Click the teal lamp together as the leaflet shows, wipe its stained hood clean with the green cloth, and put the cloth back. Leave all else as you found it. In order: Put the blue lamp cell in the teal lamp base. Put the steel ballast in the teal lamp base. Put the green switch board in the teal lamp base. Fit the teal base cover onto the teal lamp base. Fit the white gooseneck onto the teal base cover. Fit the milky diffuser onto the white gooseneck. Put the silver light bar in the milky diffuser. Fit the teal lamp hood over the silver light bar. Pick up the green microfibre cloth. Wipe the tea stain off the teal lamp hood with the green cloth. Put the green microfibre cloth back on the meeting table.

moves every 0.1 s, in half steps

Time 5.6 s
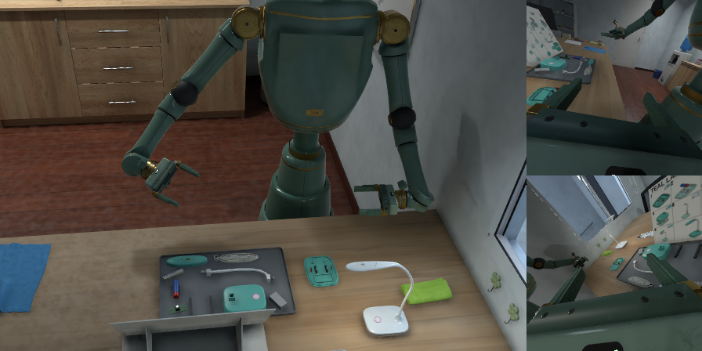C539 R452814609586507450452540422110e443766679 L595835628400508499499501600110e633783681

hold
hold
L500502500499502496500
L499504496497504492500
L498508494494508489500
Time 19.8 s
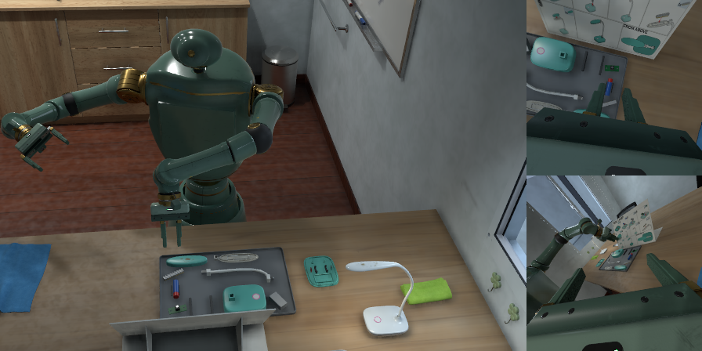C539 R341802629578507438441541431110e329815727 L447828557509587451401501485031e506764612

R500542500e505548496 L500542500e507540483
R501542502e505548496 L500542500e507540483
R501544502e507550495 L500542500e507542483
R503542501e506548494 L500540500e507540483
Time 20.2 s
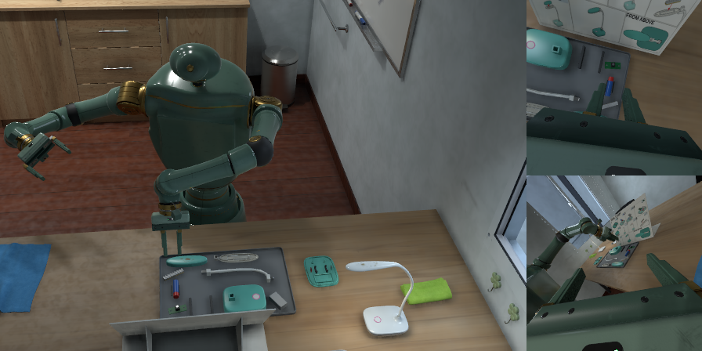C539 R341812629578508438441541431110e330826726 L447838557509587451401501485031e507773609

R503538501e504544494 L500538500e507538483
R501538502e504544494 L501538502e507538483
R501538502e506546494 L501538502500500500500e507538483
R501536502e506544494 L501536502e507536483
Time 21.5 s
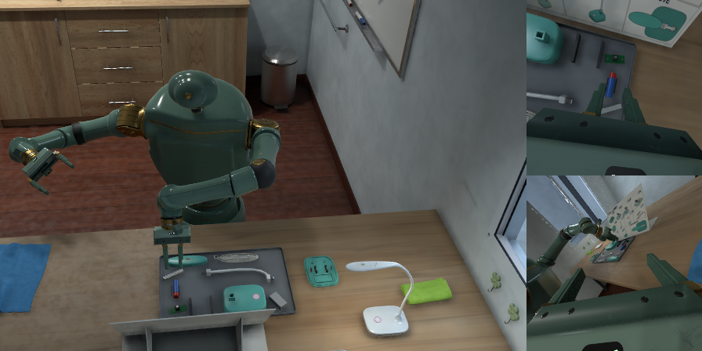C539 R341827630578507438441540430110e333845724 L447852558508587451401501485031e510788601

L503514501
L504530501
L506536498500498500500
L506532498
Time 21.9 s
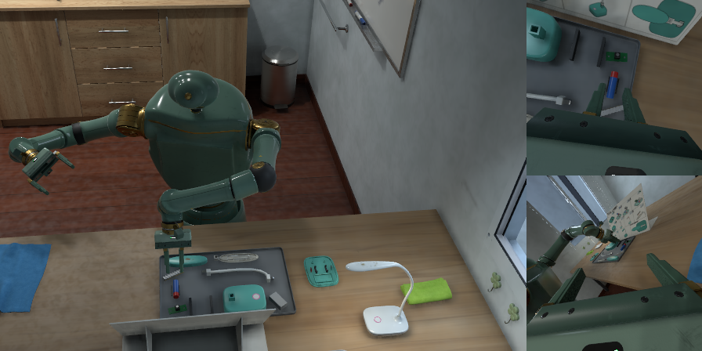C539 R341827630578507438441540430110e333845724 L447857557509587451401501484031e510791601

L502518499
hold
L501500502
hold
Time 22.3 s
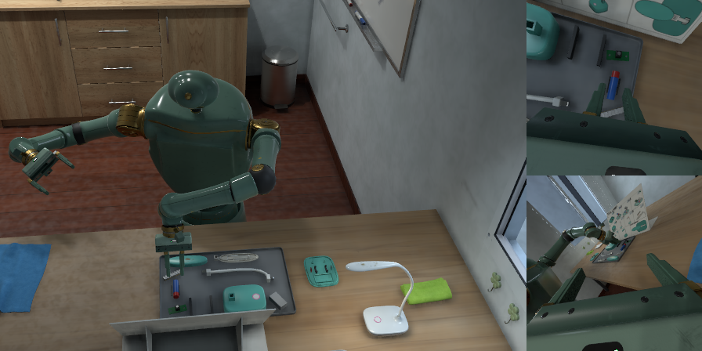C539 R341827630578507438441540430110e333845724 L448860557509587451401501484031e510793601

hold
hold
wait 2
L502516493
L503534484
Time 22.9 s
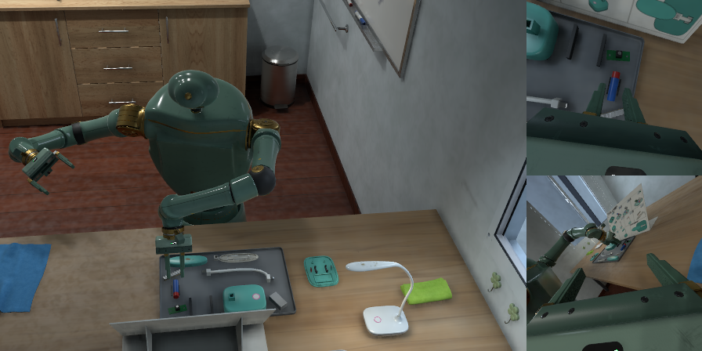C539 R341827630578507438441540430110e333845724 L448862556509587451401501484031e510794600

L501540485
L500536487501502502500
L502530493
L502526495500500500500
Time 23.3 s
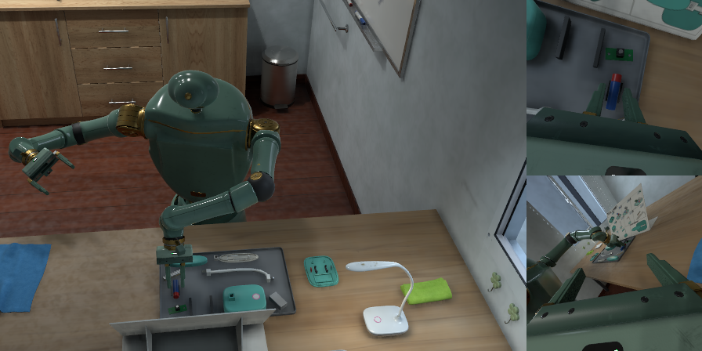C539 R342827630578507438441540430110e333845724 L448870553508587451401500484031e509800600

L499516498
hold
hold
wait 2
L501498502500500500476
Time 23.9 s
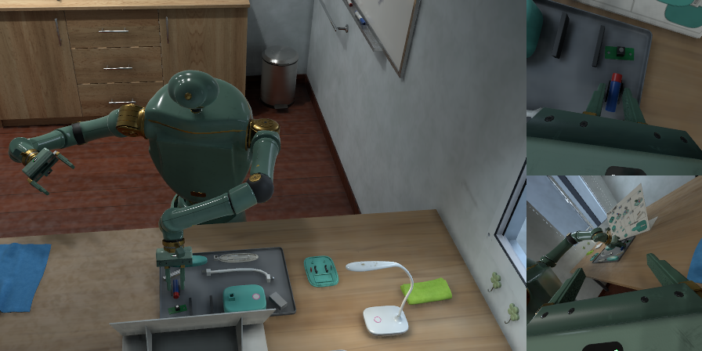C539 R341827630578507438441540430110e333845724 L448871553508587451401501484031e509801600

hold
hold
L502500499
hold
hold
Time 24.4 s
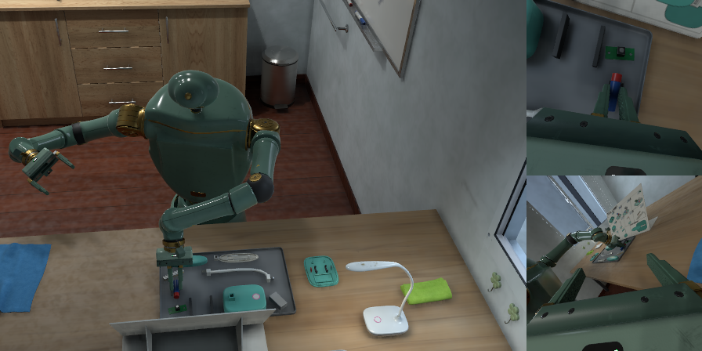C539 R341827630578507438441540430110e333845724 L448871553508587451401501484016e509801600

L500474500
L506448500500502500500
L534434499500508500500
L564438496500516500500
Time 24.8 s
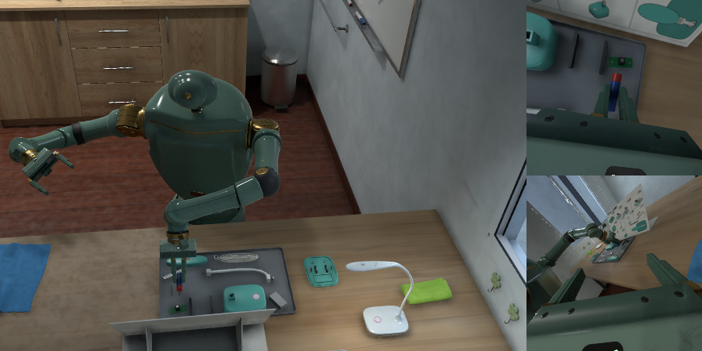C539 R341827630578507438441540430110e333845724 L453860553506587451401500489016e514795600

L585450494500526500500
L595464494500530500500
L600474495499532498500
L601480496499534498500
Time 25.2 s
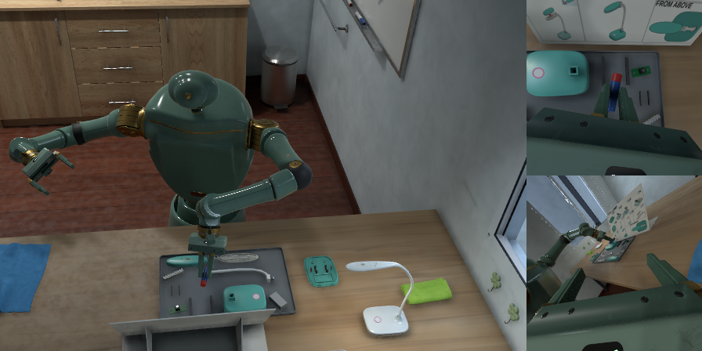C539 R341827630578507438441540430110e333845724 L474853552494587451401501513016e538791605

L602486500499536498500
L601488505500536500500
L603492508500536500500e595508566
L601494511499536498500
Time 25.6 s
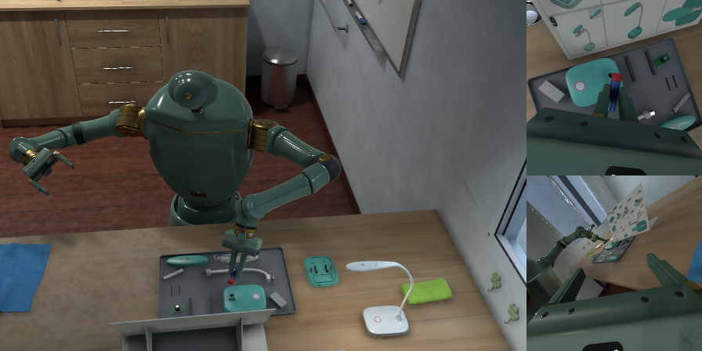C539 R342827630578507438441540430110e333845724 L496851553480587454408500540016e562793618

L601496517499536498500
L601498522499536498500
L598502527501536497500
L598504531501538497500
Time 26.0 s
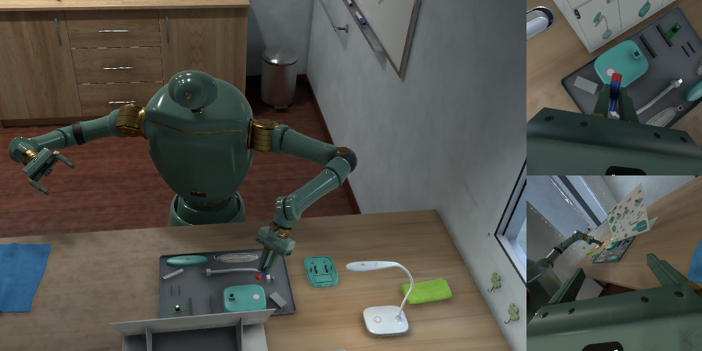C539 R342827630578507438441540430110e333845724 L518851558468587461423500564016e578798634

L597506536501538497500
L595508541502536499500
L594510545502536499500
L594514550501538497500
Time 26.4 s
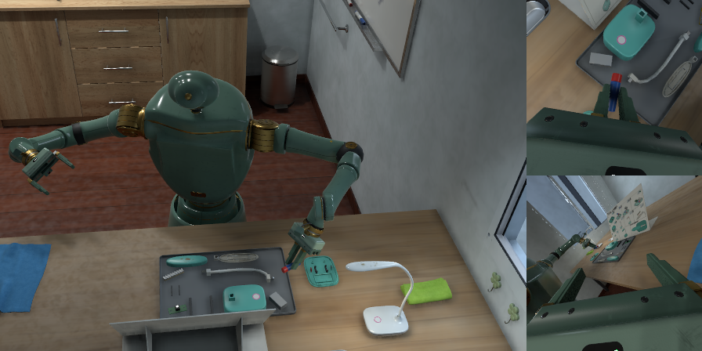C539 R342827630578507438441540430110e333845724 L539853567458586472444500583016e586803649

L592516550501538497500
L591520553503536497500
L586526552503534497500
L579530551502532499500
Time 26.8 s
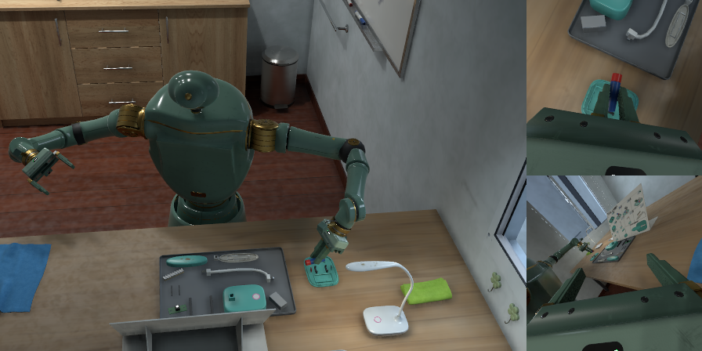C539 R342827630578507438441540430110e333845724 L559858579452586484469501595016e589806658

L561536540502526499500
L539538527503518497500
L519524512
L506508504
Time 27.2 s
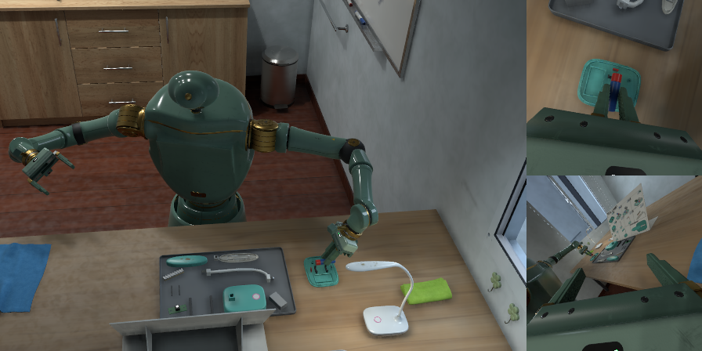C539 R342827630578507438441540430110e333845724 L566864583451587490479500598016e590807660

L501500502500500500500
hold
hold
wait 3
L490508495502504499500
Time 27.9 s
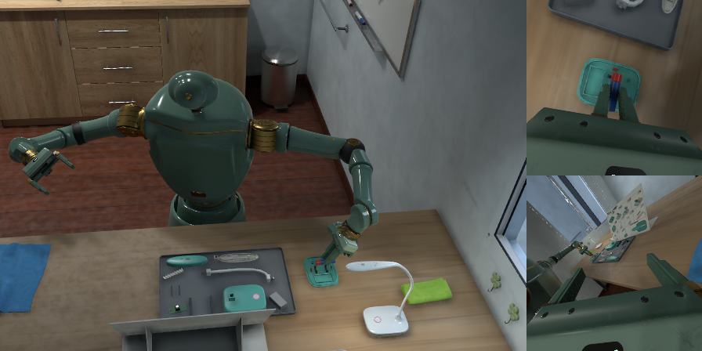C539 R342827630578507438441540430110e333845724 L566864583451587490479500598016e590807660

L479518488504508501500
L484520491
L495518498
L500516500
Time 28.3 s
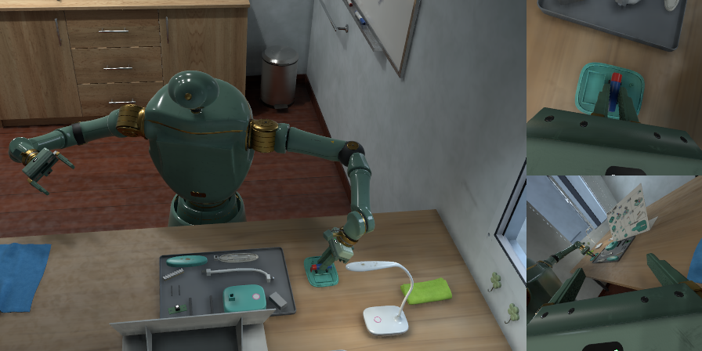C539 R342827630578507438441540430110e333845724 L563868582450587493483498598016e588807656

L500514500
L499512503
hold
hold
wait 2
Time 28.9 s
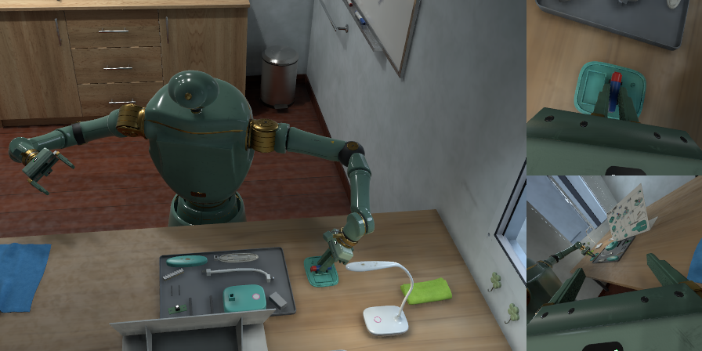C539 R342827630578507438441540430110e333845724 L563870582450587493482498598016e588807656

L498508501
L498510501
L499508503
L499510503
L499508503
L499504503
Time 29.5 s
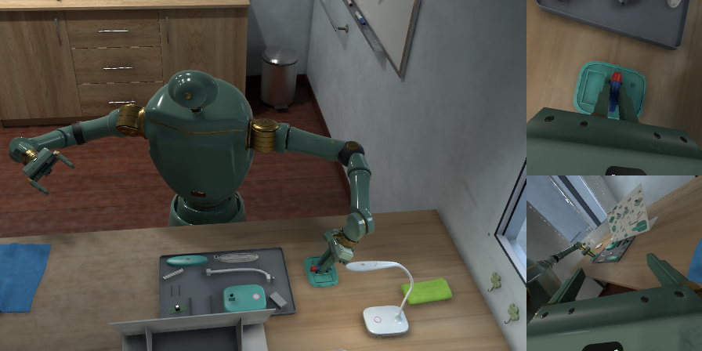C539 R341827630578507438441540430110e333845724 L563870582450586492482499598016e588807656

L498500501
hold
hold
hold
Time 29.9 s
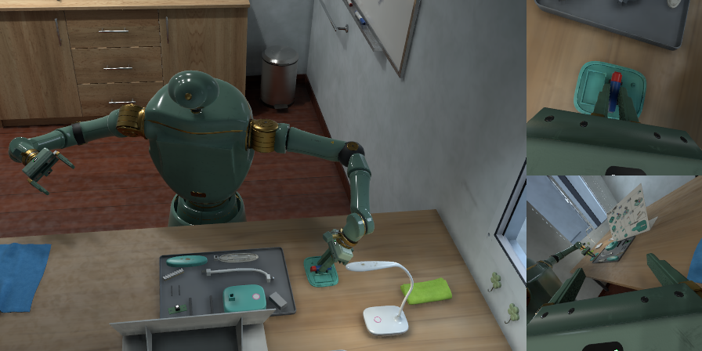C539 R342827630578507438441540430110e333845724 L563870582451587493482498598016e588807656

L501500502500500500510
L501500502500500500508
hold
hold
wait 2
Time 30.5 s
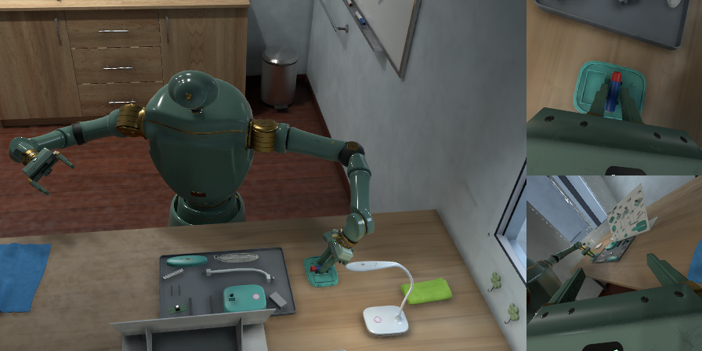C539 R342827630578507438441540430110e333845724 L563870582451587493482498598024e588807656

L500476500
L494456496
L475454477500490500500
L457464456500480500513e496484476
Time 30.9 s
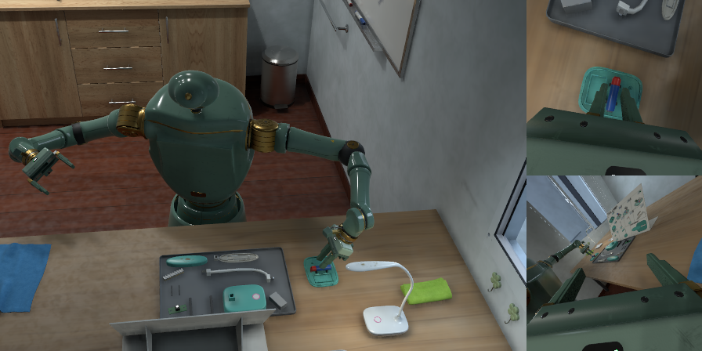C539 R342827630578507438441540430110e333845724 L561863580451587491479498598024e588806655

L443476441498472501500
L437484435498468501524
L434492434498466501500
L434496432498466501512
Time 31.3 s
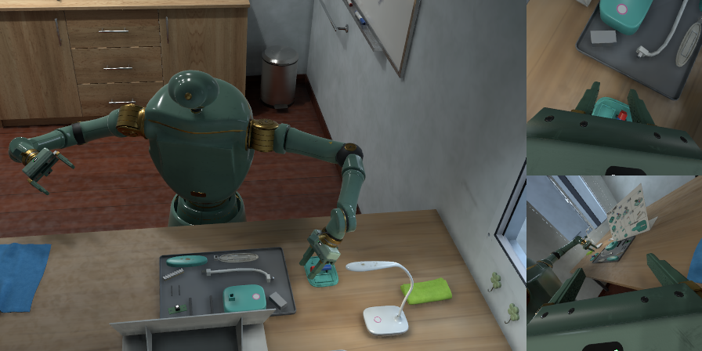C539 R342827630578507438441540430110e333845724 L548860566455587480457498590050e585803647

L434498434496466501500
L440500438496468501500
L453506451498474501500
L463510462498480501500
